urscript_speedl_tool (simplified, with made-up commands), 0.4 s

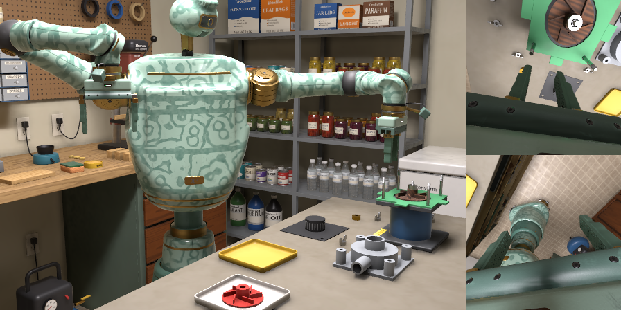R -309 161 1294, 0 100 0, -98 0 -22, 110. L 454 273 1473, -1 100 1, -58 0 -81, 38. Base. Camera 493, 0 18 98, 100 0 0

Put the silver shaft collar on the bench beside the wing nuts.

right: speedl(in_tool([0.000, 0.000, 0.000, 0.00, 0.00, 0.00]), a=5)
right: rq_move(0)
left: speedl(in_tool([0.170, 0.075, 0.016, 0.00, 0.00, 0.00]), a=5)
left: rq_move(168)
set_base([0.000, 0.000, 0.000])
